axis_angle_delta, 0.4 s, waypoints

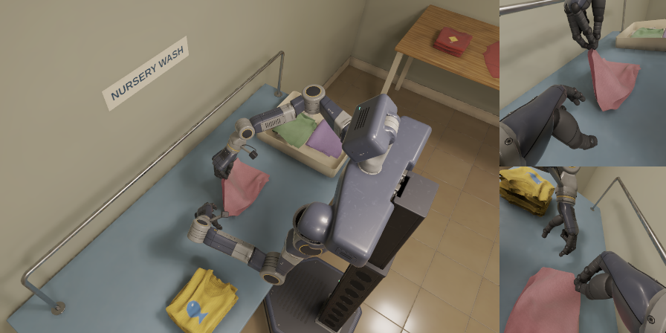R 545 19 988, -1 -3 -100, 37 93 -4, 0, tips 15 40 125, 24 46 124, 7 53 126, -10 43 56, -22 42 51. L 488 162 893, -19 -37 -91, -82 57 -6, 75, tips 15 -2 124, 24 -92 126, 6 -92 125, -10 -40 66, -21 -39 59. Base. Camera -16 730 2218, 32 -52 -79, -83 -55 3

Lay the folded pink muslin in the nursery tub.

right position: 0.0 0.0 0.0; thumb: 0.1 1.9 -0.7; index: -0.2 -0.6 -0.2; middle: -0.2 -0.9 -0.5; ring: -0.1 0.0 0.0; little: 0.0 0.0 0.0
left position: 1.9 -2.1 -0.2; rotation: -0.58 0.69 0.43 18.5; gripper: 7.7; thumb: 0.0 0.1 0.0; index: 0.0 -0.1 0.0; middle: 0.0 -0.1 0.0; little: -0.1 0.0 0.0
base: 0.0 0.0 0.0
